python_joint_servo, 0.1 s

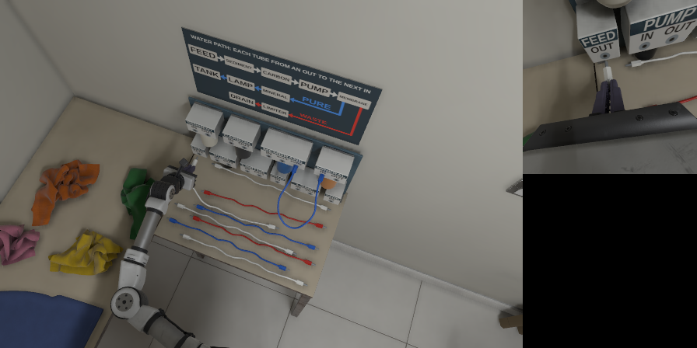R joints -76 87 88 79 88 44 8, 884 340 83, 73 -10 -68, -14 -99 0, 4. Torso joints 547. Base. Camera 302 -85 1535, 39 10 -91, 24 -97 -1
arm.servo_j([-1.330, 1.512, 1.533, 1.371, 1.536, 0.773, 0.142])
arm.gripper.move(0.004)
torso.move(0.547)
base.move(0.000, 0.000, 0.000)

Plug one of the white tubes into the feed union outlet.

arm.servo_j([-1.308, 1.522, 1.535, 1.345, 1.528, 0.794, 0.138])
arm.gripper.move(0.000)
